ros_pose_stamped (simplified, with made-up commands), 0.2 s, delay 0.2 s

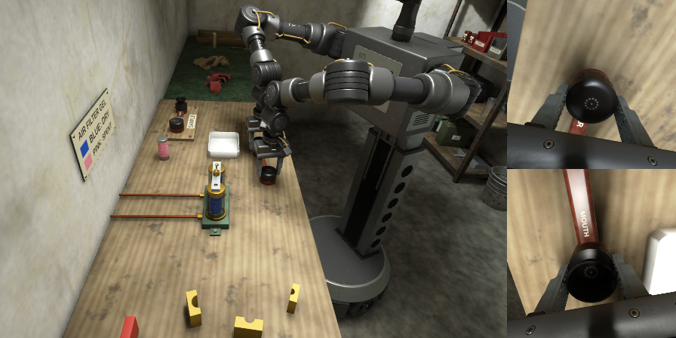R 458 -157 43, 0 0 -100, 98 -20 0, 53. L 504 8 43, 1 0 -100, 98 -20 1, 59. Base. Camera 988 775 707, -39 -71 -59, -90 44 7
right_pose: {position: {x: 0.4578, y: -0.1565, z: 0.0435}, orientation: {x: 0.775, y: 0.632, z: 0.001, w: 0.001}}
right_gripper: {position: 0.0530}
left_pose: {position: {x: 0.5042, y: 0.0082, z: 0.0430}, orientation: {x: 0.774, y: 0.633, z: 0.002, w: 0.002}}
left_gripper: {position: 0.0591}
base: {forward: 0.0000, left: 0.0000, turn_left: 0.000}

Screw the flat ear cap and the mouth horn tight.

right_pose: {position: {x: 0.4586, y: -0.1562, z: 0.0433}, orientation: {x: 0.981, y: 0.192, z: -0.001, w: 0.001}}
right_gripper: {position: 0.0471}
left_pose: {position: {x: 0.5047, y: 0.0086, z: 0.0427}, orientation: {x: 0.982, y: 0.190, z: 0.001, w: 0.002}}
left_gripper: {position: 0.0533}
base: {forward: 0.0001, left: 0.0000, turn_left: 0.000}
